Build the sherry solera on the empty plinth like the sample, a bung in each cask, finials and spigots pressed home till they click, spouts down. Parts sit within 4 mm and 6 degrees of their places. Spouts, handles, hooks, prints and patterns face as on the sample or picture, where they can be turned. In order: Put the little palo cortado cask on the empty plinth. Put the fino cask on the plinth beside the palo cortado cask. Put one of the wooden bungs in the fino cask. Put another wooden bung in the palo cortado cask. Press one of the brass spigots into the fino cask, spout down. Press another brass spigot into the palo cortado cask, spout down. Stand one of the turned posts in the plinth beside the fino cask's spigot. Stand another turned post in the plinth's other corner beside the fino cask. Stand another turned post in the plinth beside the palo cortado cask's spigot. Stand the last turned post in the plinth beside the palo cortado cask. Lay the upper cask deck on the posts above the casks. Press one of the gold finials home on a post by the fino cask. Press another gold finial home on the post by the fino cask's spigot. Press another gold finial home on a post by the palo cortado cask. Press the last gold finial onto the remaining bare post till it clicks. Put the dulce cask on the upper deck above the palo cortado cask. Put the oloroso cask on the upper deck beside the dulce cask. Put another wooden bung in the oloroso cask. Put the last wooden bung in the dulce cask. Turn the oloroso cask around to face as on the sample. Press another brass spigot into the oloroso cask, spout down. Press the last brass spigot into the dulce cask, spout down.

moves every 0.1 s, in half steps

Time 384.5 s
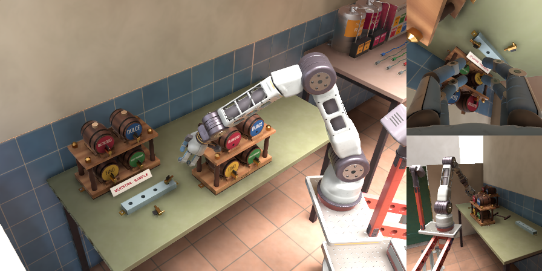C538 R486767564457585530485526405027t519478647i518522646m482521646r482478646e593663547

R486520502479534503500
R488520503479534503500
R487520505479534502500
R486518507479534502500
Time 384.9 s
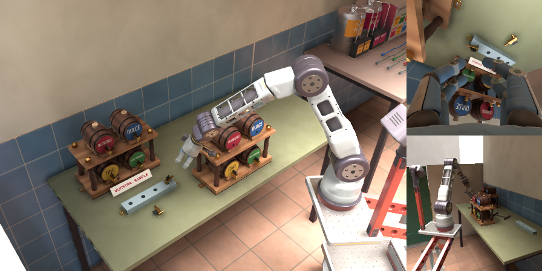C538 R483771564463589527462512408027t519478647i518522646m482521646r482478646e587665548

R486520507479536502500
R486520507479536502500
R486520507480536500500
R487520505482534501500
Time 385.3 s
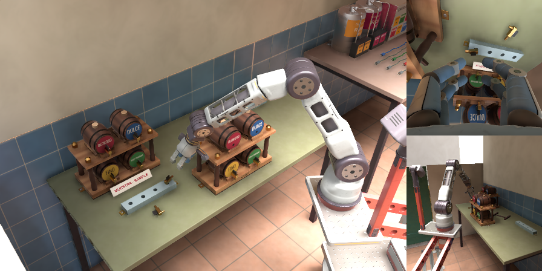C538 R481775565469592523440500420027t519478647i518522646m482521646r482478646e582669549

R489520506482536501500
R486522507482536501500
R486522507482536501500
R486522507483536499500
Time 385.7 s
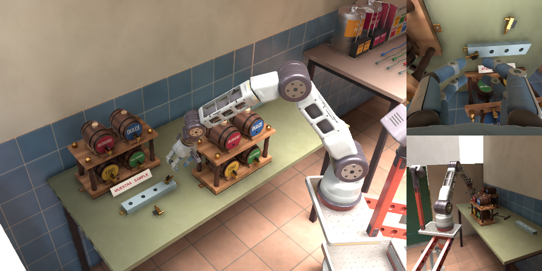C538 R478779567474595519422491438027t519478647i518522646m482521646r482478646e577673551

R486520507485538500500
R485522509486538498500
R486522507486538498500
R486524507486538498500
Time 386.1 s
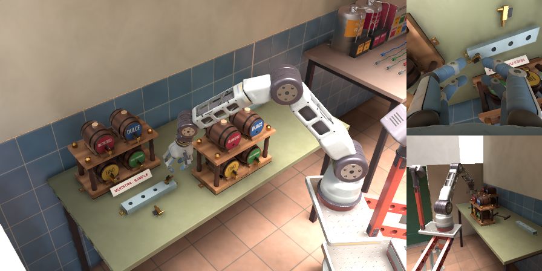C538 R476784568480597515408487462027t519478647i518522646m482521646r482478646e571677553

R486522507486538498500
R485522509486538496500
R485524509486538496500
R483526508488538497500
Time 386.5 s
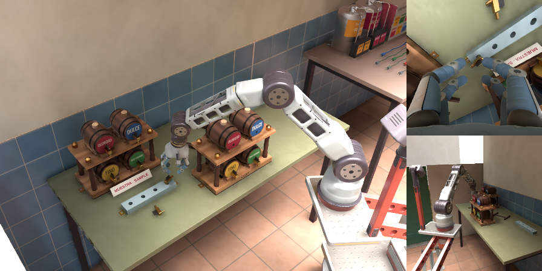C538 R473788569486598511401487489027t519478647i518522646m482521646r482478646e565682555

R483526508489538495500
R483526508489538495500
R483526508489538495500
R483528508491538496500
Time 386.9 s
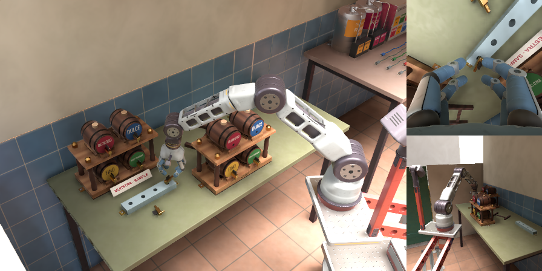C538 R469794571491599507402490517027t519478647i518522646m482521646r482478646e559689557

R482528510492538494500
R482528510492540494500
R482528510492538494500
R483528508494532495500
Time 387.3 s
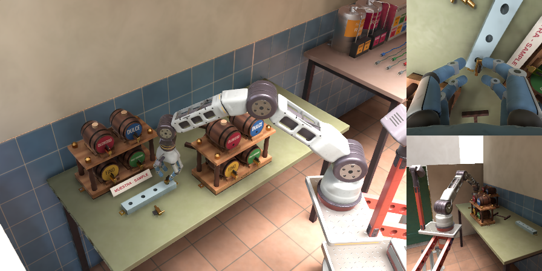C538 R466799573497600503410496543027t519478647i518522646m482521646r482478646e553697559

R483526508495528496500
R487520505495522496500
R492512503497512497500
hold
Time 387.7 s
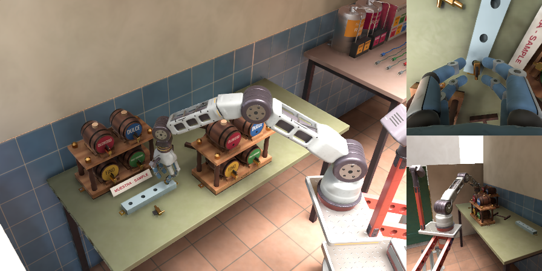C538 R464803573500600501416500554027t519478647i518522646m482521646r482478646e550703561

R499500502
hold
hold
R497504501500506500500
R496508500498508499500
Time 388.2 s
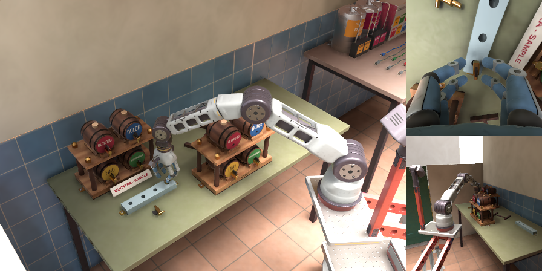C538 R463803574500600501417500556027t519478647i518522646m482521646r482478646e549704561

R497508501498506499500
hold
hold
hold
R497508503
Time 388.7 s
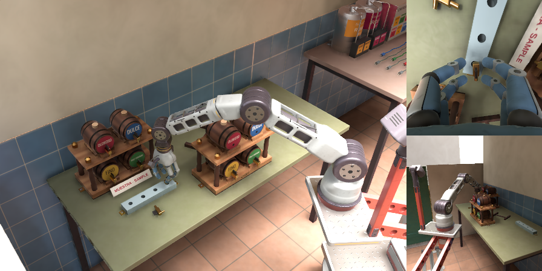C538 R463804574500600500418500557027t519478647i518522646m482521646r482478646e549705561

R494518504
R496528505501500498500
R499530502
R500528500
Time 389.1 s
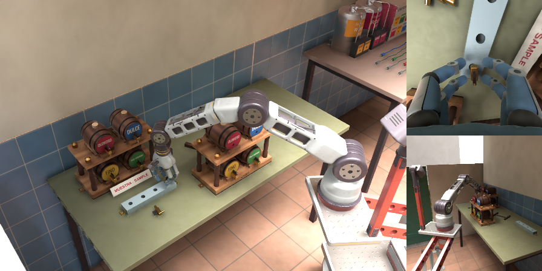C538 R463809574501600500418501557027t519478647i518522646m482521646r482478646e547708562

R501524498
R500518500
R500510500
R500504500
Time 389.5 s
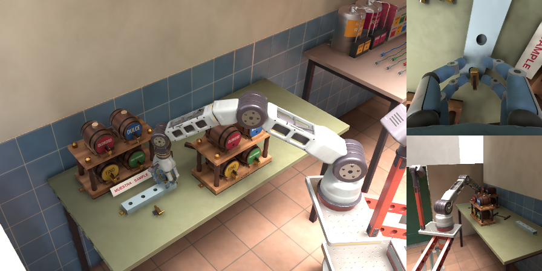C538 R463812574501600500418501557027t519478647i518522646m482521646r482478646e546710562

hold
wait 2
Rt500504500i500497500m500497500r500503500
Rt500506500i500495500m500496500r500504500
Rm500496500r500504500
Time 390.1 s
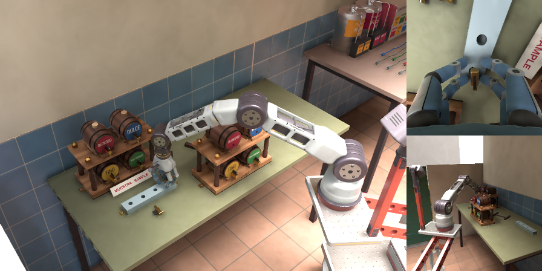C538 R463812574501600500418501557020t519483647i518518646m482518646r482481646e546710562

Rt500506500i500495500m500496500r500504500
Rt500505500i500495500m500496500r500504500
Rt500505500i500495500m500496500r500504500
Rt500505500i500495500m500495500r500504500
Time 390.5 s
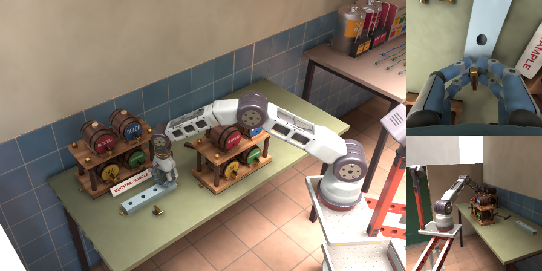C538 R463812574501600500418501557008t519489647i518513647m482515647r482485647e546710562

Rt500505500i500495500m500501500r500499500
Rt500505500i500495500m500501500r500499500
Rt500504500i500495500
Rt500503500i500495500
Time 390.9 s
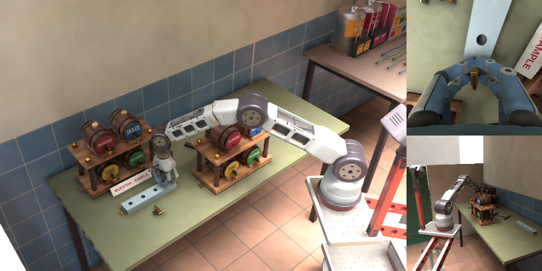C538 R463812574501600500418501557000t519494647i518508647m482515647r482484647e546710562

Rt500504498i500495498m500494498r500506498
Rt500513493i500482490m500480492r500519492
Rt500508496i500490495m500488496r500511496
Rt500504499i500495498m500495499r500505499
Rt500503499i500496499
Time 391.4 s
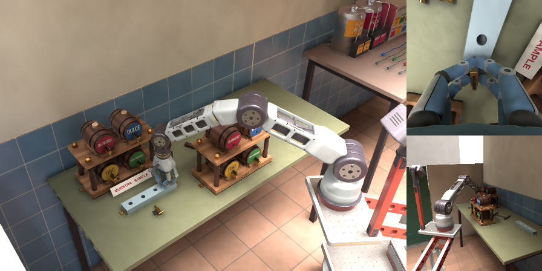C538 R463812574501600500418501557000t519495647i518508647m482514647r482485647e546710562

Ri500496498m500495498
Rt500503498
R500492500
R500482500
R500472500
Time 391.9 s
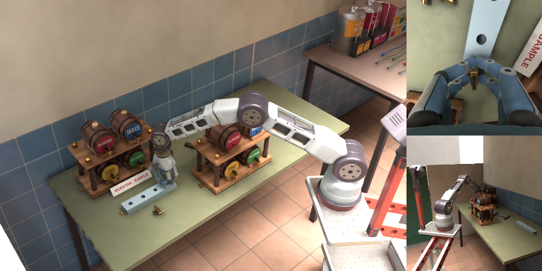C538 R463810574501600500418501557000t519495646i518508646m482514647r482485647e547709562

R501472498i500496498
R508468488500496500500
R515462476500492500500
R525446463500484500500t500502498
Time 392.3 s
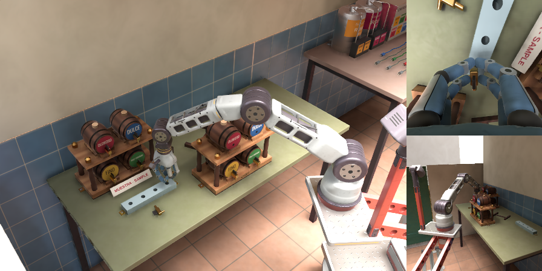C538 R465803571501600500416501554000t519495646i518508646m482514647r482485647e549704560

R531436455500480500500
R538422445500472500500t500502499
R542418442500468500500
R547414440501464498500
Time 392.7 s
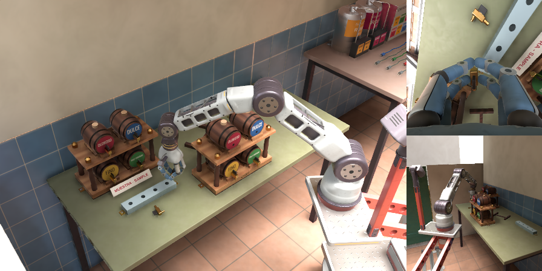C538 R472788560500600500407500536000t519495646i518507646m482514647r482485647e558691555

R549416441499464497500
R555422446499462497500
R565430453499460497500
R579444461500460500500
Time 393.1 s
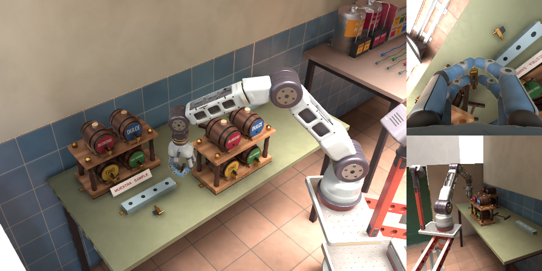C538 R485773550501600500400501510000t519495646i518508646m482514647r482485647e570678549

R588456470498460499500
R597472480499462497500
R600484488499462497500
R603492501501462498500
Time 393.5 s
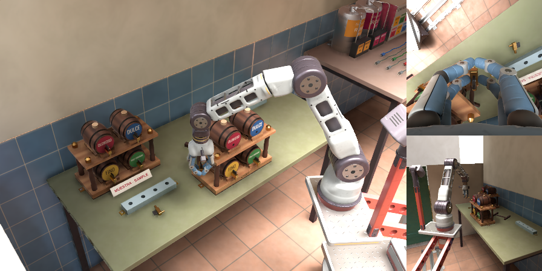C538 R504768546501600500402501483000t519495646i518508646m482514647r482485647e586666548

R603496514500460500500
R603498529499460497500
R601498544499462497500
R594498560499464497500
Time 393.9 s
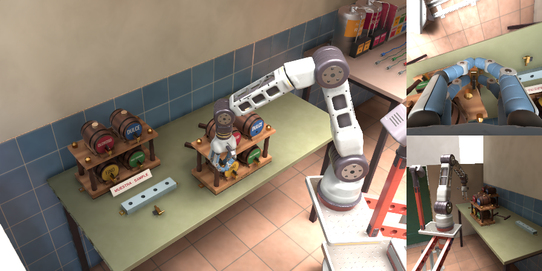C538 R525767553502600500410502457000t519495646i518507646m482514647r482485647e603658549

R587498570500466500500
R572500574501470498500
R561500569501474498500i500497499
R547500561501480498500
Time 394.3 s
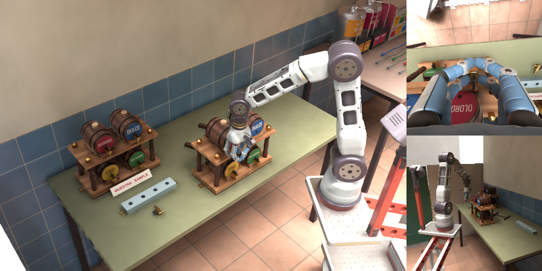C538 R539768567502600500421501439000t519495646i518508646m482514647r482485647e615655553

R539498550500486500500
R520500538501492498500
R507500527501496498500
hold
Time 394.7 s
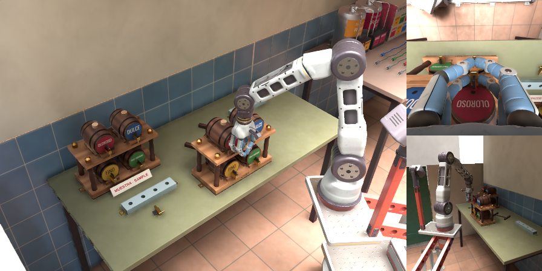C538 R543768574503600500424502435000t519495646i518508646m482514647r482485647e618654554

R499500506
hold
hold
hold
R499498502
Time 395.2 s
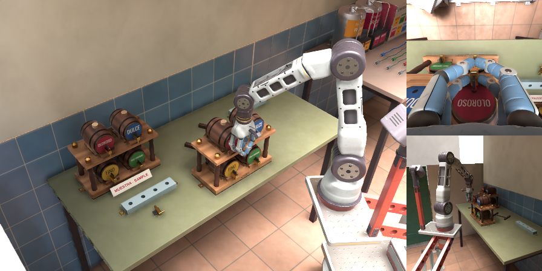C538 R543768574503600500424502435000t519495646i518508646m482514647r482485647e618654554

R498498504
R498498505
R496500505
R496500505
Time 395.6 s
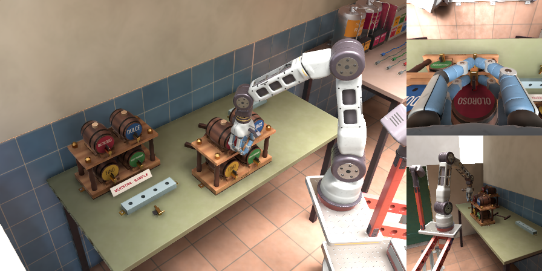C538 R542767575503600500424502435000t519495646i518508646m482514647r482485647e617654555

R496500505
R498498505
R498500504
R499500502
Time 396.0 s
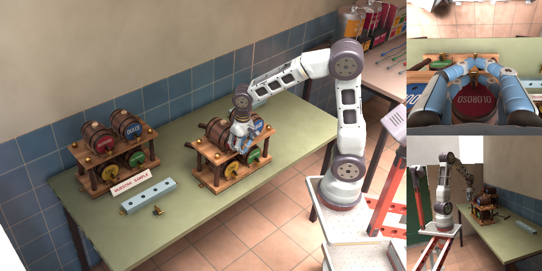C538 R542767576503600500424502435000t519495646i518508646m482514647r482485647e617654555

hold
hold
R496500505
R491500509
R490500513
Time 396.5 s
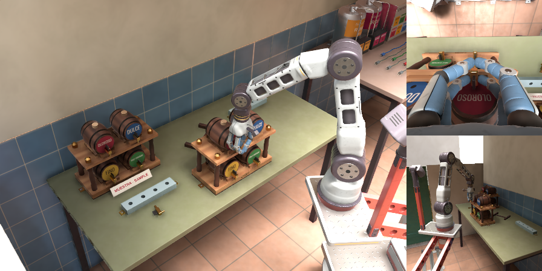C538 R541767577503600500424502435000t519495646i518508646m482514647r482485647e616655555

R491500511
R491500511
R491500511
R491498511
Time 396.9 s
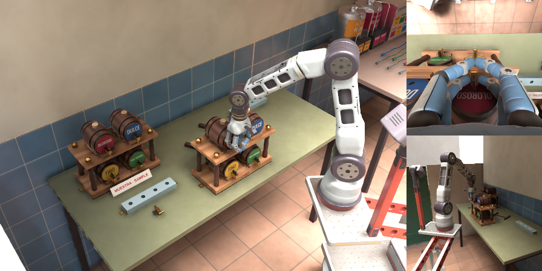C538 R539767579503600500424502435000t519495646i518508646m482514646r482485647e614655556

R491500511
R491500511i500496498
R490500513t500503499
R490500513
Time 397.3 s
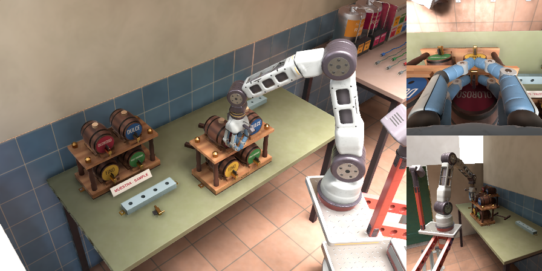C538 R537767581503600500424502435000t519495646i518508646m482514646r482485647e612656557

R490500513
R493500510i500496499
R496500505
R497502501
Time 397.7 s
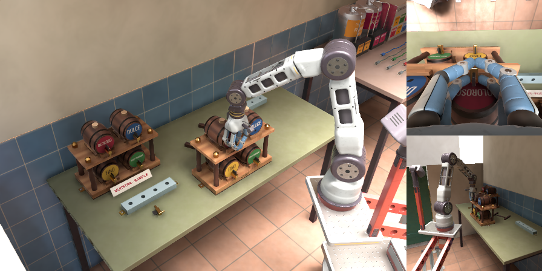C538 R537767582503600500424502435000t519495646i518508646m482514646r482485647e611656558

R499502497
R502500495
R505500494
R509500491
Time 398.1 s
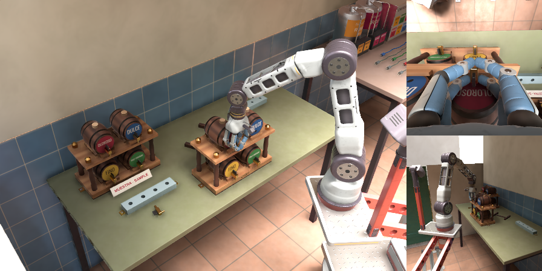C538 R538767581502600500424502435000t519495646i518508646m482514646r482485647e612656557

R509500489t500502499
R509500489
R507500490
R505498494
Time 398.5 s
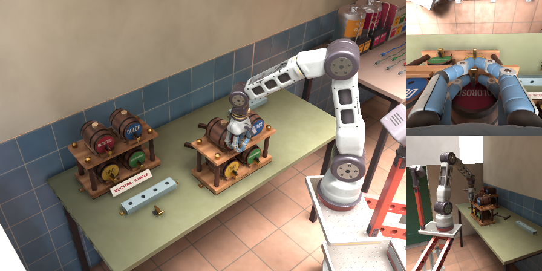C538 R539767579503600500424502435000t519495646i518507646m482513646r482485647e614655556

hold
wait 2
Rt500501499i500499499m500496499r500505498
Rt500493500i500506500m500501500r500500499
Rt500484500i500514500m500507500r500494499
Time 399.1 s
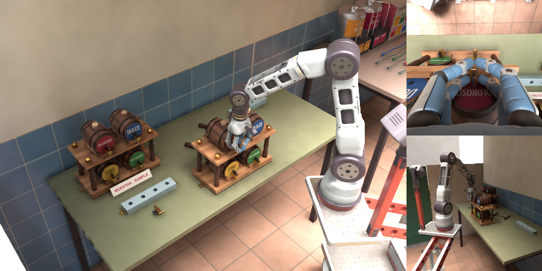C538 R539767579503600500424502435003t519491646i518510646m482515647r482484647e614655556

Rt500483501i500515501m500508500r500493500
Rt500489500m500507500r500493500
Rr500496500
Rr500499500
hold
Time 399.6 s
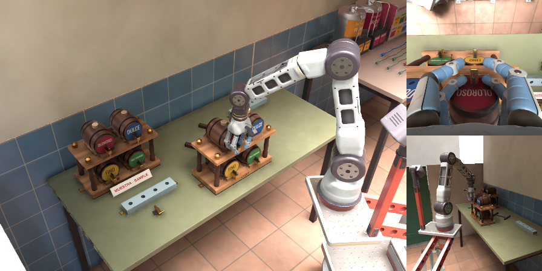C538 R539767579503600500424502435030t519477646i518523647m482522647r482478646e614655556

Rt500501500
Ri500499500
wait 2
R505484494t500496500i500504500m500504500r500496500
R510468487t500493500i500507500m500507500r500493500
R514466480
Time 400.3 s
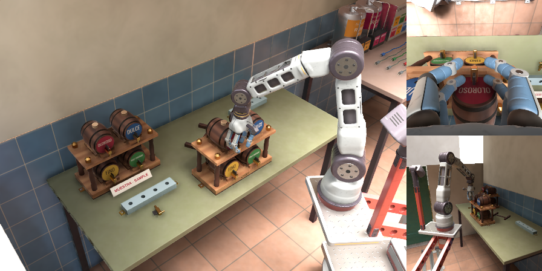C538 R541763577502600500424502435039t519472646i518527647m482527647r482473646e617654555

R514478474
R522488457r500498500
R526496442500502500500
R523506425
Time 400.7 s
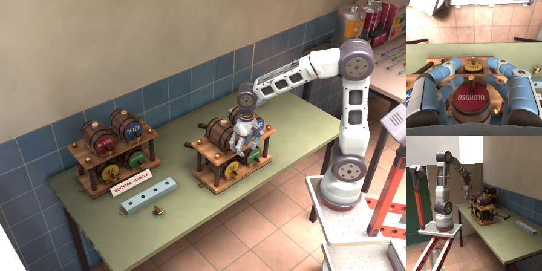C538 R545761568502600501423502436043t519471646i518529647m482529647r482471646e623653552

R515514419500504500500
R496522421
R476530432497504501500
R450540446497504501500
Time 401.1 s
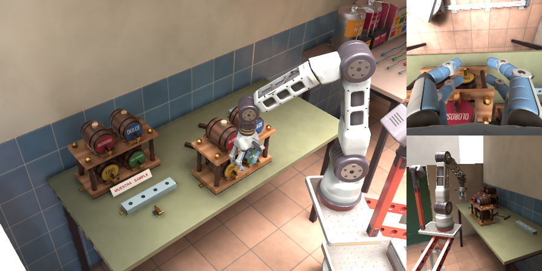C538 R543766553502600500422502438043t519471646i518529647m482529647r482471646e622653550

R430546460
R413554469500504500500
R403558478499506502500
R399558480499506502500
